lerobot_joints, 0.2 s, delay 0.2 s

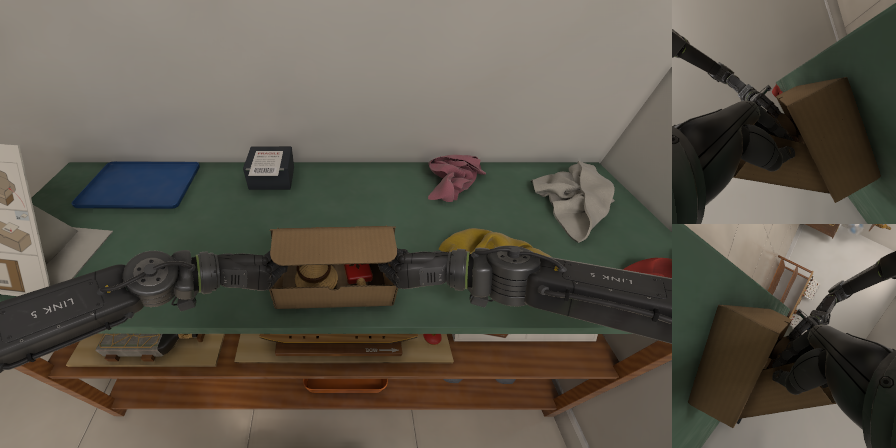R joints 70 64 -98 116 -9 13 -3, 482 -96 97, 81 48 -34, -51 86 0, 0, tips 12 32 103, 19 44 105, 5 41 104, -9 36 47, -18 35 43. L joints 47 65 -72 118 -50 16 33, 480 106 98, 83 -45 -34, 48 88 1, 0, tips 12 -32 103, 17 -44 105, 5 -41 105, -10 -40 101, -22 -41 91. Torso joints 656. Base. Head 0 46. Camera 131 0 547, 70 0 -72, 0 -100 0
{"right_j1.pos": 69.5, "right_j2.pos": 63.7, "right_j3.pos": -97.9, "right_j4.pos": 116.1, "right_j5.pos": -8.9, "right_j6.pos": 12.5, "right_j7.pos": -3.3, "right_grip.pos": 0, "right_thumb_x.pos": 12.5, "right_thumb_y.pos": 32.3, "right_thumb_z.pos": 103.1, "right_index_x.pos": 19.3, "right_index_y.pos": 43.8, "right_index_z.pos": 104.8, "right_middle_x.pos": 5.2, "right_middle_y.pos": 40.7, "right_middle_z.pos": 104.2, "right_ring_x.pos": -8.7, "right_ring_y.pos": 36.5, "right_ring_z.pos": 47.1, "right_little_x.pos": -18.3, "right_little_y.pos": 34.8, "right_little_z.pos": 42.7, "left_j1.pos": 47.1, "left_j2.pos": 64.9, "left_j3.pos": -71.8, "left_j4.pos": 117.9, "left_j5.pos": -49.9, "left_j6.pos": 15.6, "left_j7.pos": 33.0, "left_grip.pos": 0, "left_thumb_x.pos": 11.9, "left_thumb_y.pos": -32.1, "left_thumb_z.pos": 102.8, "left_index_x.pos": 17.2, "left_index_y.pos": -43.6, "left_index_z.pos": 104.7, "left_middle_x.pos": 4.9, "left_middle_y.pos": -41.0, "left_middle_z.pos": 104.5, "left_ring_x.pos": -10.0, "left_ring_y.pos": -40.1, "left_ring_z.pos": 100.7, "left_little_x.pos": -22.5, "left_little_y.pos": -41.2, "left_little_z.pos": 91.3, "t1.pos": 655.6, "forward.pos": 0.0, "left.pos": 0.0, "turn_left.pos": 0.0, "pan.pos": 0.0, "tilt.pos": 45.7}

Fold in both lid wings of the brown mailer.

{"right_j1.pos": 71.0, "right_j2.pos": 63.3, "right_j3.pos": -99.8, "right_j4.pos": 115.5, "right_j5.pos": -6.3, "right_j6.pos": 13.2, "right_j7.pos": -5.2, "right_grip.pos": 0, "right_thumb_x.pos": 12.5, "right_thumb_y.pos": 31.2, "right_thumb_z.pos": 103.1, "right_index_x.pos": 18.6, "right_index_y.pos": 45.8, "right_index_z.pos": 105.0, "right_middle_x.pos": 5.1, "right_middle_y.pos": 41.7, "right_middle_z.pos": 104.2, "right_ring_x.pos": -8.7, "right_ring_y.pos": 36.2, "right_ring_z.pos": 47.0, "right_little_x.pos": -18.0, "right_little_y.pos": 34.8, "right_little_z.pos": 42.7, "left_j1.pos": 46.8, "left_j2.pos": 64.3, "left_j3.pos": -71.3, "left_j4.pos": 117.0, "left_j5.pos": -49.1, "left_j6.pos": 16.8, "left_j7.pos": 32.6, "left_grip.pos": 0, "left_thumb_x.pos": 19.9, "left_thumb_y.pos": -60.1, "left_thumb_z.pos": 87.8, "left_index_x.pos": 16.2, "left_index_y.pos": -23.9, "left_index_z.pos": 93.3, "left_middle_x.pos": 4.3, "left_middle_y.pos": -33.8, "left_middle_z.pos": 100.5, "left_ring_x.pos": -9.8, "left_ring_y.pos": -38.5, "left_ring_z.pos": 99.8, "left_little_x.pos": -21.2, "left_little_y.pos": -38.1, "left_little_z.pos": 90.8, "t1.pos": 655.2, "forward.pos": 0.0, "left.pos": 0.1, "turn_left.pos": 0.0, "pan.pos": -0.1, "tilt.pos": 45.7}
